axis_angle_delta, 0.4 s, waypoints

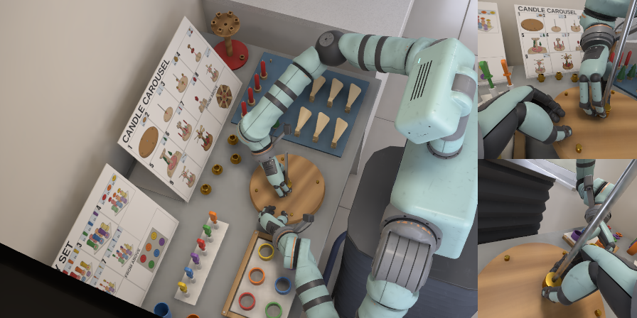R 363 -7 838, -31 -17 -93, -43 90 -2, 21, tips 13 22 105, 18 54 106, 3 56 105. L 360 78 839, 0 -70 -72, -100 0 -1, 16, tips 13 -25 105, 18 -54 105, 3 -54 105. Base. Camera 105 699 2453, 23 -41 -89, -93 -35 -8

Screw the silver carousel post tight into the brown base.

right position: 0.2 -0.1 -0.1; rotation: 0.00 -0.01 -1.00 48.4; gripper: 0.5; thumb: 0.1 1.5 -0.4; index: 0.0 -0.9 -0.3; middle: 0.0 -0.4 -0.1
left position: -0.1 -0.1 -0.4; rotation: 0.27 0.96 0.03 0.5; gripper: 1.8; thumb: 0.0 0.0 0.0; index: 0.0 0.1 0.0; middle: -0.1 -0.3 0.2
base: 0.0 0.0 0.0
